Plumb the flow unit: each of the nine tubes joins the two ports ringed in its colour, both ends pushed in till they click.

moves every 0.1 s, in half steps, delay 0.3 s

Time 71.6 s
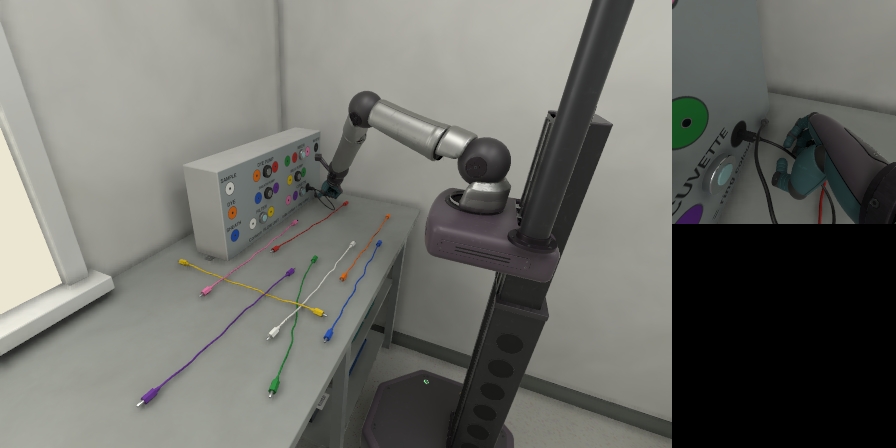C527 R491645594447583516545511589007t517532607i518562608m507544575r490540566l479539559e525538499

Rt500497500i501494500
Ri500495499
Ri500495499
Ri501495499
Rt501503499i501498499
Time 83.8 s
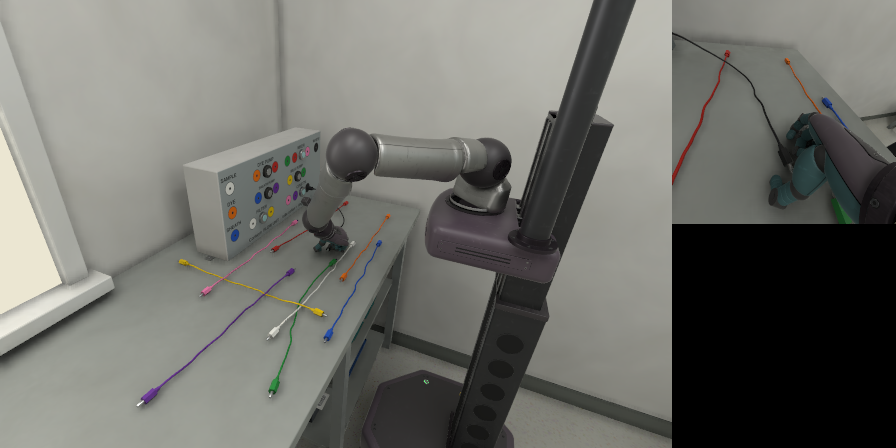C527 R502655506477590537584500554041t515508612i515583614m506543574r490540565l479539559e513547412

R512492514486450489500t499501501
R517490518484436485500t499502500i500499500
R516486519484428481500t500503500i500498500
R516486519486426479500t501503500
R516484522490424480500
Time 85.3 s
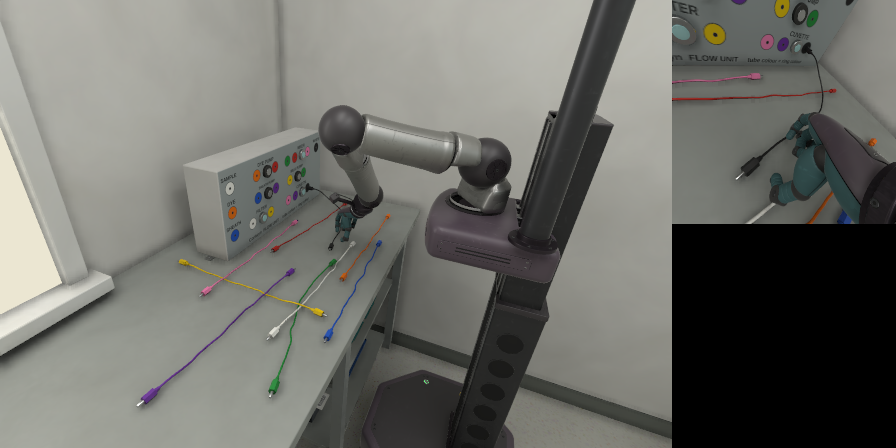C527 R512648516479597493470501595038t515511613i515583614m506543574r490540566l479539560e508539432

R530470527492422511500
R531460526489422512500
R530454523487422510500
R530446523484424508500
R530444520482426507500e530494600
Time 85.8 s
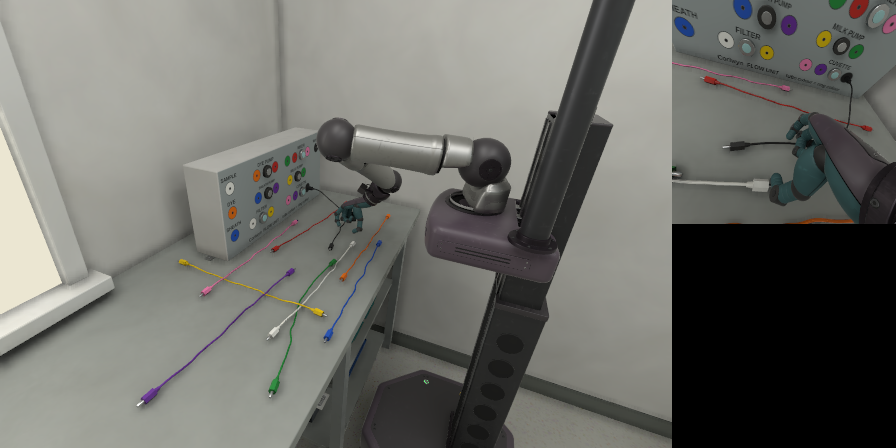C527 R518644521481595477423501564038t515511613i515583614m506543574r490540566l479539560e506550455

R527448518484436505500e531468586
R520458513488448503500e532458571
R514472508492466501500e522466544
hold
hold
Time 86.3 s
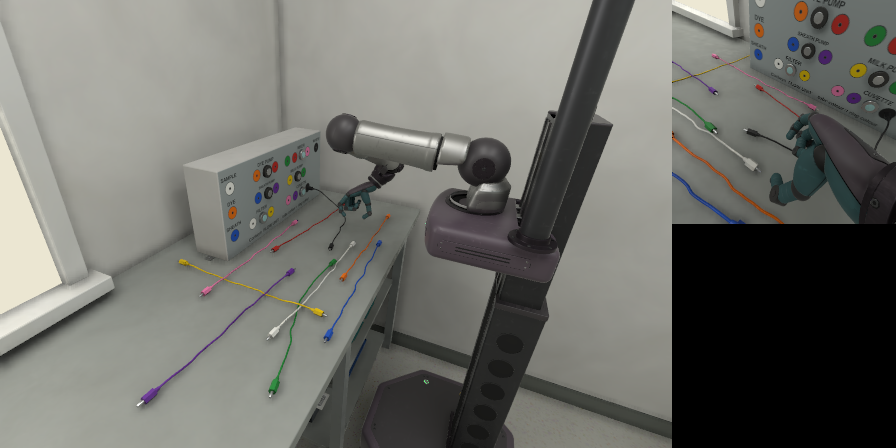C527 R524633524494591459401501517038t515511613i515583614m506543574r490540566l479539560e511551476

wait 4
R501500498
R500500497
hold
hold
hold
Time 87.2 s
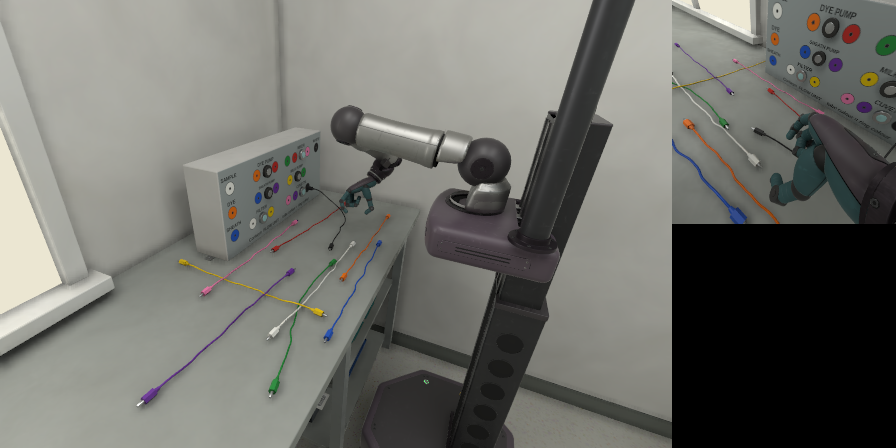C527 R525630525498590456400501506038t515511613i515583614m506543574r490540566l479539560e513547482

hold
R503502500
R503508500499504502500e506488509
R501518498497508500500e513476520
R499528494496514499500e521458528
R496536489494516498500e529444534
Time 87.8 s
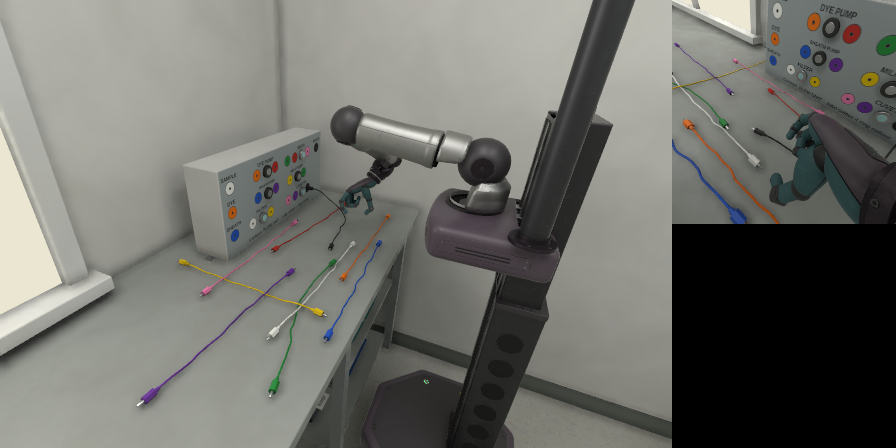C527 R525631524498590456400501506038t515511613i515583614m506543574r490540566l479539560e513547482

R488538483494516498500e540432543
R477536478496514499500e549422544
R466528475496512499500e558418546
R456518472498510499500e563416542
R448506473502508501500e567418538
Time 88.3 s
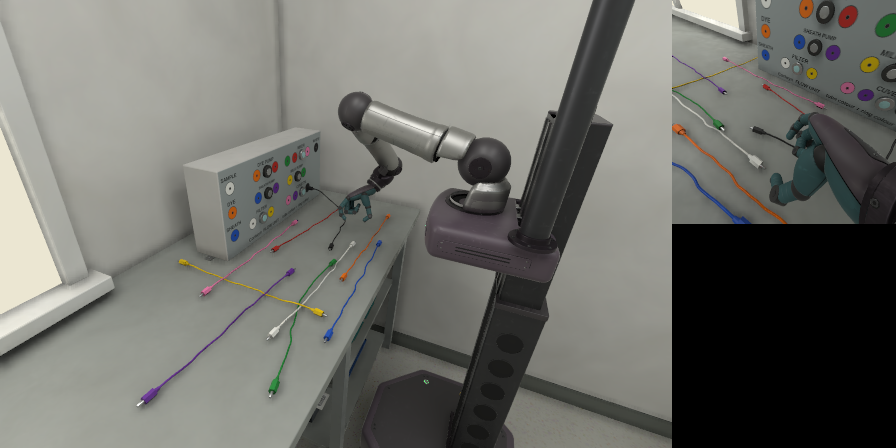C527 R523638523494588453401502516038t515511613i515583614m506543574r490540566l479539560e518538488

R444494475504504501500e567422530
R446484479506500502500e562434524
R452478484509498502500e555442516
R463478490e543456510
R475482494507500500500e531470506
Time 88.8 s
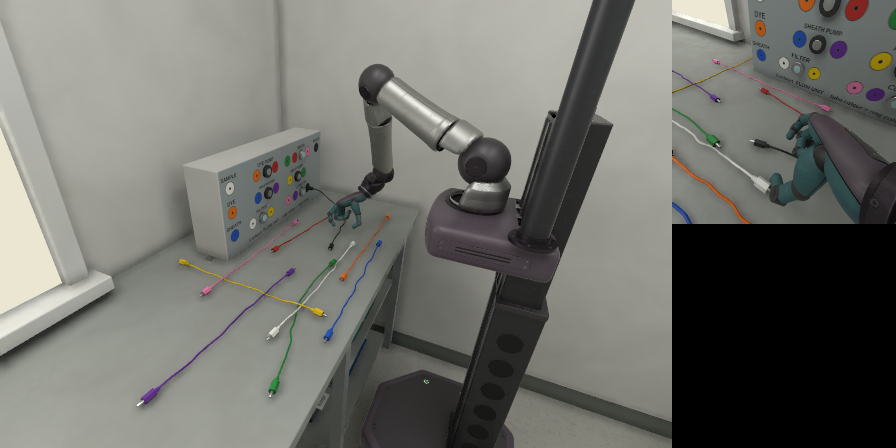C527 R513641517491588453402502522038t515511613i515583614m506543574r490540566l479539560e531521497

R486490495
hold
hold
hold
hold
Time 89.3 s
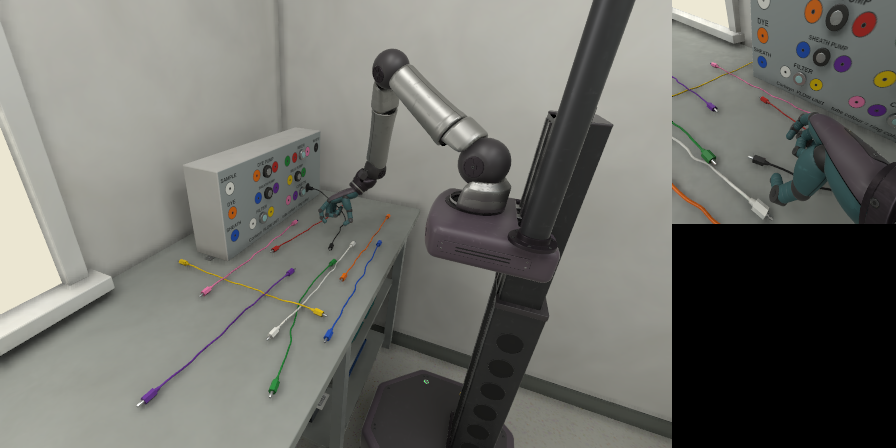C527 R506637516491590457402500521038t515511613i515583614m506543574r490540566l479539560e540512499

hold
R503498500
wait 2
R501516488t501507493i501492493
R500534480499500502500t502512493i502488493
R498548473t502511494i502489495
R498548476t501510498i501494499
R498532483t500502499i500495500
R500516490i500496500
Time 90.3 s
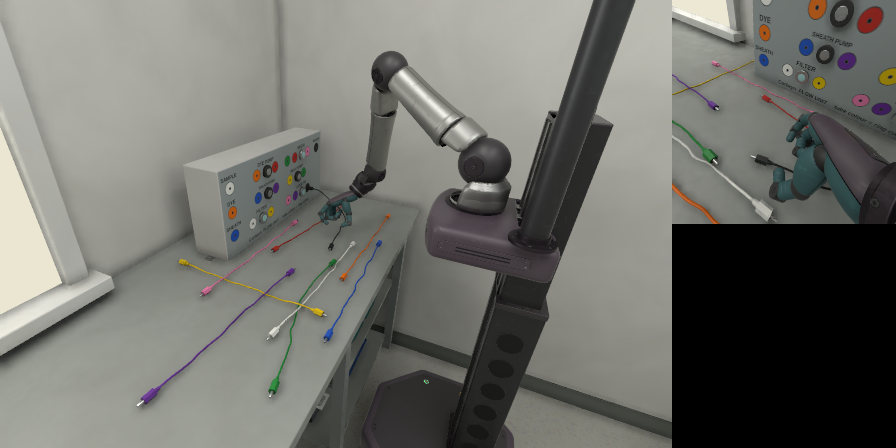C527 R506640514491590457402500521025t516519607i517574608m506543574r490540566l479539560e539513499

hold
Rt500502500
Rt501504500
Rt500501500i500497499
R500508497500498500500t500502500i500499500
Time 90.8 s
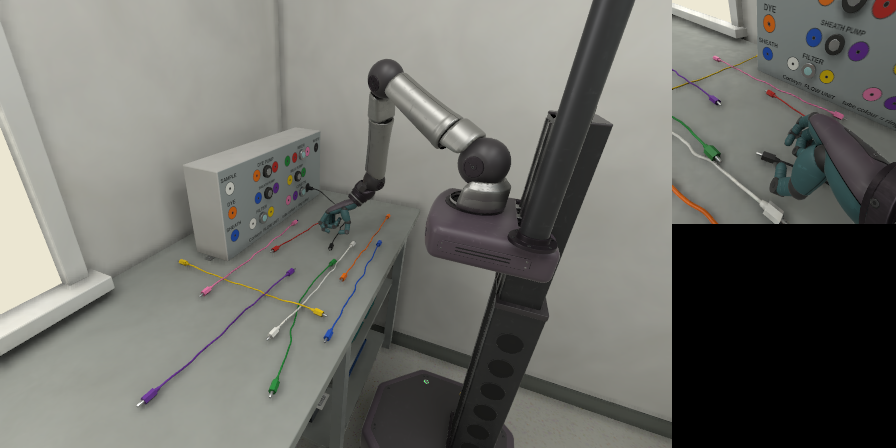C527 R506646511490590457402500521017t517523606i517567608m506543574r490540566l479539560e537518501

R496524492502496501500t500506498i501493497m500500498r500500498l500500499
R494540485502494501500t500501500i500501500m501500500r500499500l501500500
R494550481r500500501
R496550479500496500500r500500501l500500501
R497546478t500499501
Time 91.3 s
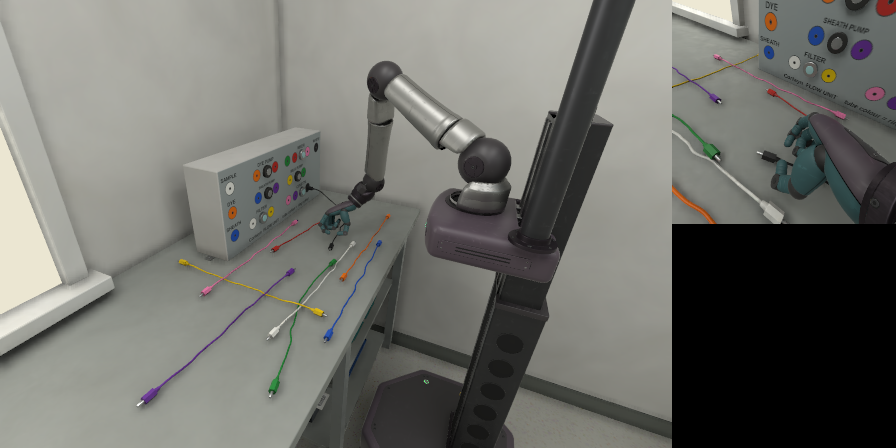C527 R505648510491590457402500520009t517529605i518563606m506543573r490540565l479539559e537519502

R499534482
R498520489m499500500
R501508496
hold
Rm500501500
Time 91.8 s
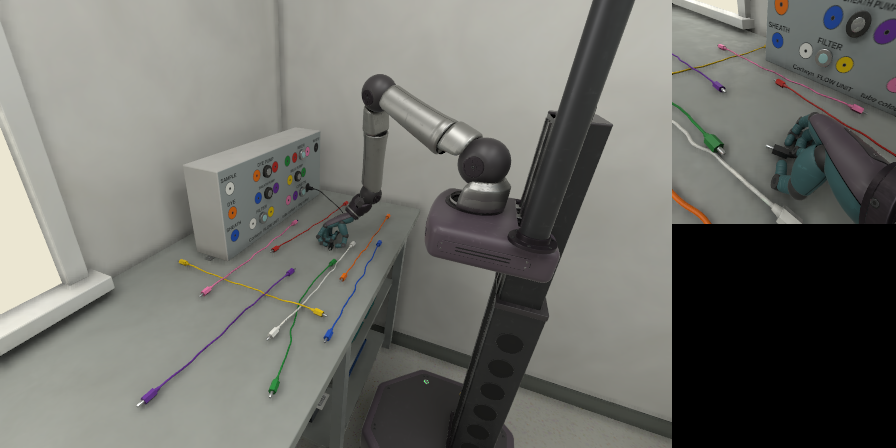C527 R504657507492590457402500518013t517527606i517567607m507543574r490540566l479539560e534528504

hold
Rt500504501i500496501
hold
Ri500496501
Rt499503501i500496501
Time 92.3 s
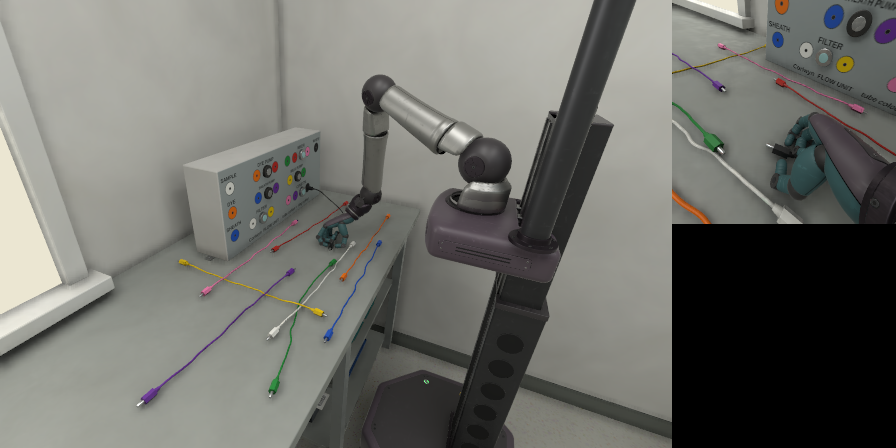C527 R504657507492590457402500518013t518528605i518566607m506544574r490540566l479539560e534528504

Ri500496501
Ri500495500
Rt500503498i501495498r500500499l500500499
Rt501515492i503485491m500500498r500500497l500500497
Rt503526484i506476483m500500497l501500497
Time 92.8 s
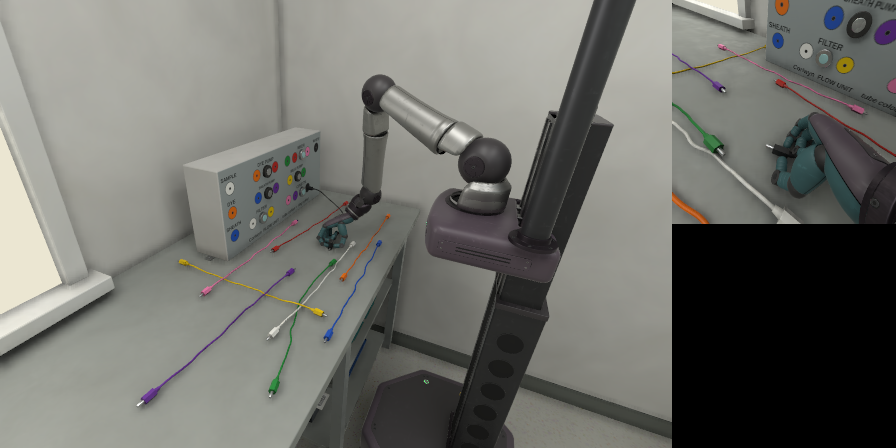C527 R504657506492590457402499518006t518532606i518561608m506544574r490540566l479539560e534528504

Rt503528483i505475482m500500497r500500497
Rt503527483m500500497r500500497l501501497
Rm500500497r500500497
Rm500500497r500500497
Rm500500497r500500497l500500498
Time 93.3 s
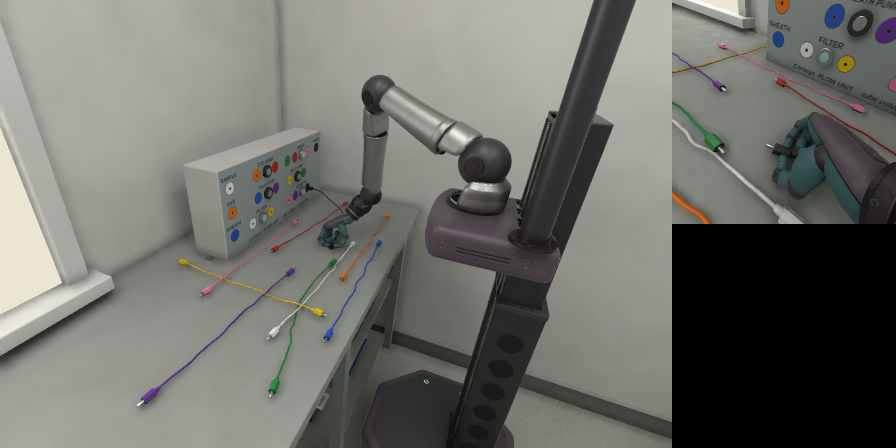C527 R504658506492590457402500518002t519534605i519558606m506544571r490540563l479539557e534528504

hold
Rt503526482m500500497r500501497l500500498
hold
hold
Rm500501498r500501499l500501499
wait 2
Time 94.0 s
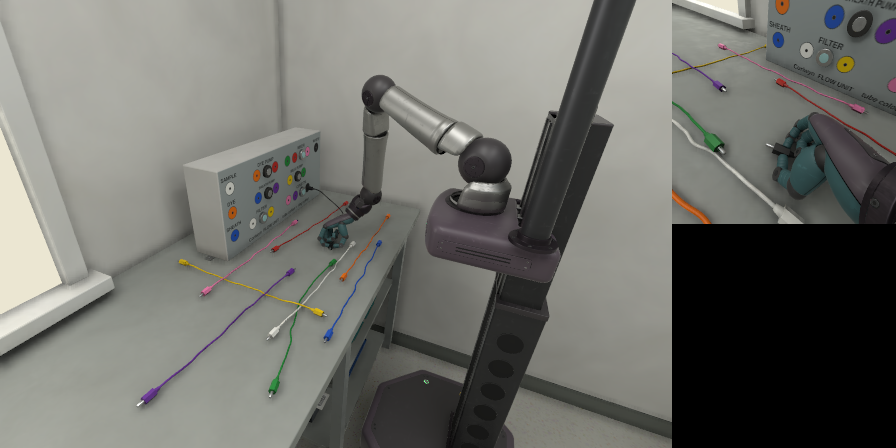C527 R504658506492590457402499518001t519535605i519559606m506544565r490541557l479540552e534528504

Rr499501499l500501499
R502500501
R500484513
R502460531
R501424558500502500500t502525483r500501500
R503396580498506503500t502521486i505479485m500500499r500501499l500500499
R502378594494516511500t501517490i503482489m500501498r500501498l500501498
R503372602493526520500t501513492i503486492m500501498r500501498
R505370606491540528500t501512493i503487493r500501499l501500500
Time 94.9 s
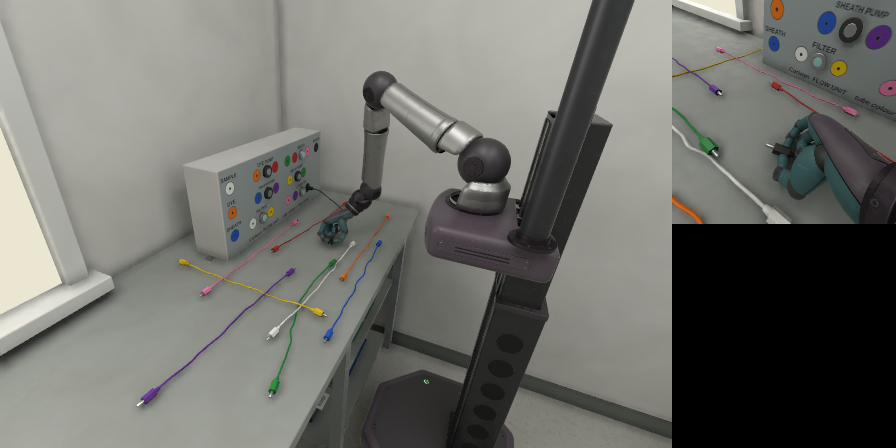C527 R504653511492590457402500518002t519535605i519559607m506545563r490542556l478542551e535524503

R505370606489550534500t501513492m500500501r500500501
R505370606491558538500i503486492m500499501
R504370605494560535500l500500501
R504370605499562532500
R504372605501562526500t502517490i504484490m500500501
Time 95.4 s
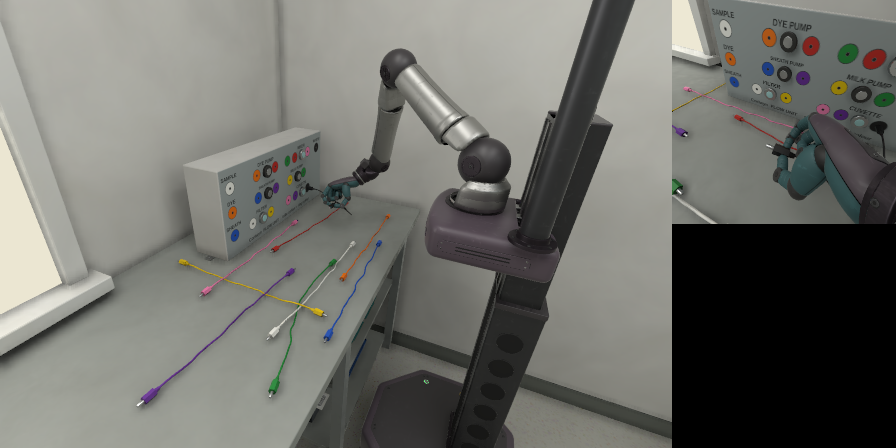C527 R503626532470585457408488538003t518534606i518558607m506546561r490543554l478542550e547511504

R503382610502566521500t502514492i503487492
R502394617501570516500t502517490i504484490
R502414621498576509500t502520488i504482488
R502434624496578502500t503522486i505479486
R502458624491580496500t503525483i505477484
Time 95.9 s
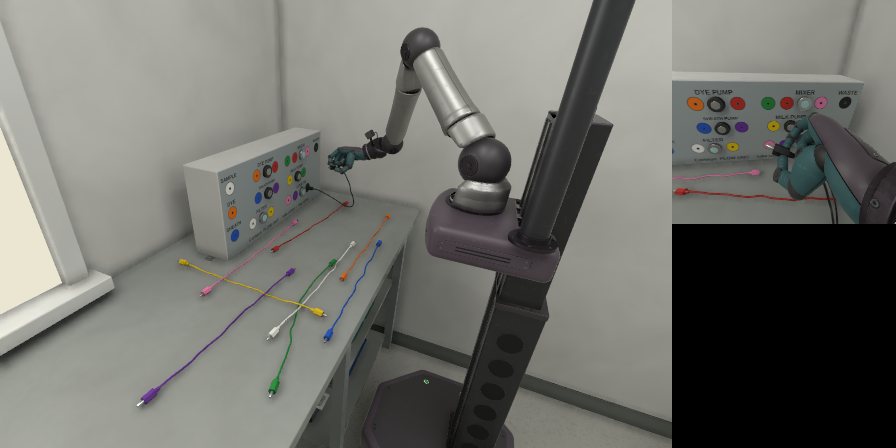C527 R503599556437574477439471574003t518534606i518558607m506545562r490543555l478542550e558498500

R500476623486580492500t504527481i506475481
R500490620480580490500
R499498614474578488500
R493510612467574488500
R483524610464568488500
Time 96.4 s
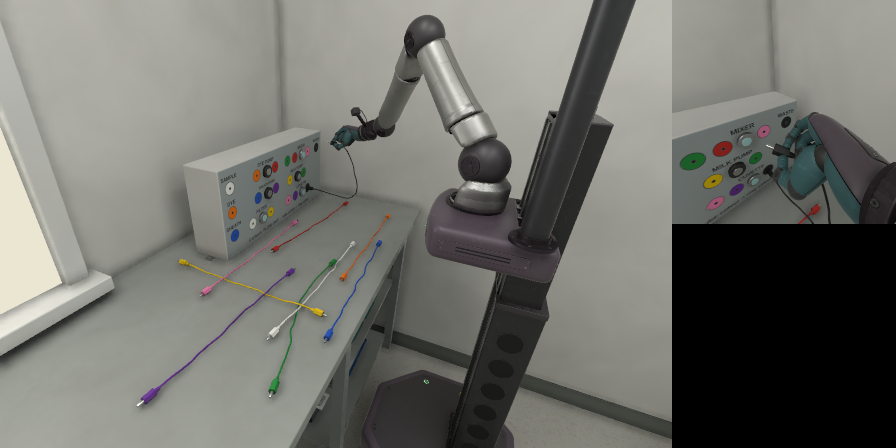C527 R503586584432573511488474596002t518535605i519558607m506545563r490543555l478542550e557493493

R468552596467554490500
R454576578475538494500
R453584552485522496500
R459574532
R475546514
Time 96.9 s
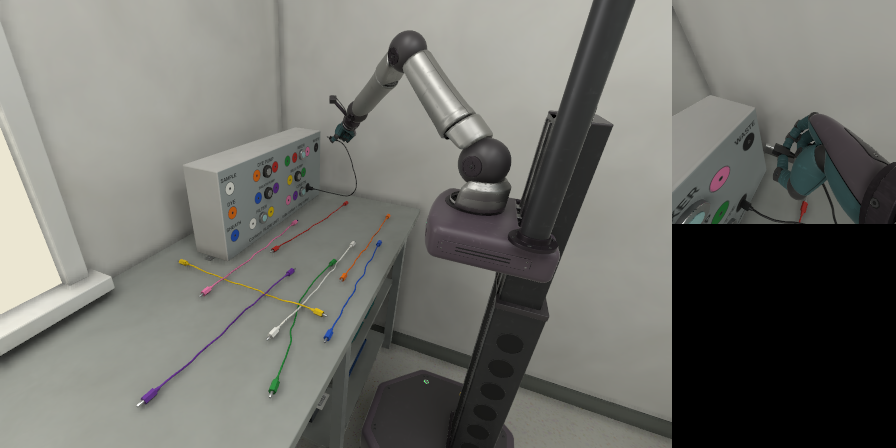C527 R501589608448582525536495593002t518535605i519558607m506545563r490543555l478542550e548504498

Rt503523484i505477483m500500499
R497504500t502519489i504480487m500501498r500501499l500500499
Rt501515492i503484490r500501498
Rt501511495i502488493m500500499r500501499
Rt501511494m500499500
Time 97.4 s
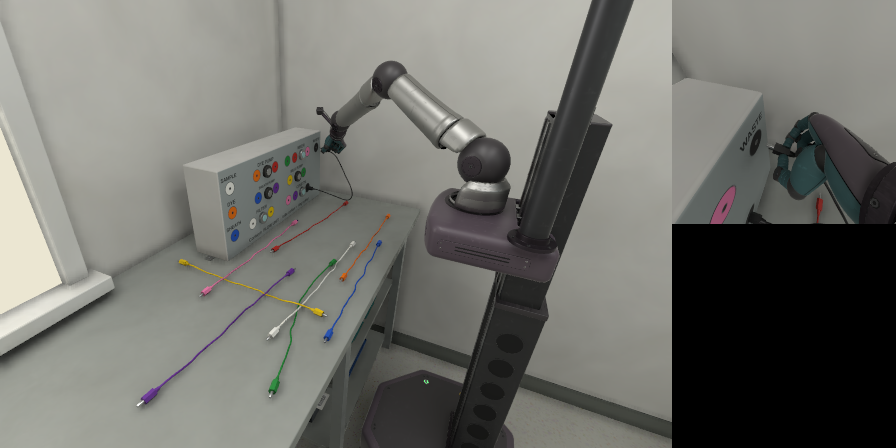C527 R493602616451584524545500589002t518536605i518558607m506545563r490543555l478542550e541519505

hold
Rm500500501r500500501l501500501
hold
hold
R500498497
